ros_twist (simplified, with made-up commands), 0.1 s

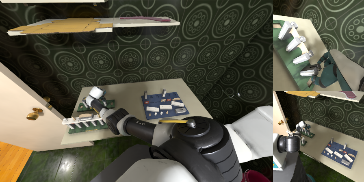R 669 -143 108, -3 -21 -98, 99 -16 0, 27, tips 15 18 124, 15 75 125, 6 45 64, -10 42 57, -22 41 52. Base. Head -38 46. Camera 56 -52 764, 55 -43 -72, -62 -79 0

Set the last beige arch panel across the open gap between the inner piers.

twist: {linear: {x: -0.021, y: -0.025, z: 0.067}, angular: {x: 0.00, y: 0.00, z: 0.00}}
gripper: {position: 0.030}
thumb: {thumb_x: 0.000, thumb_y: 0.000, thumb_z: 0.000}
index: {index_x: -0.001, index_y: -0.012, index_z: 0.000}
middle: {middle_x: 0.000, middle_y: 0.005, middle_z: 0.012}
ring: {ring_x: 0.000, ring_y: -0.007, ring_z: 0.040}
little: {little_x: 0.009, little_y: -0.010, little_z: 0.037}
cmd_vel: {linear: {x: 0.000, y: 0.000}, angular: {z: 0.00}}
head: {pan: 0.00, tilt: 0.00}
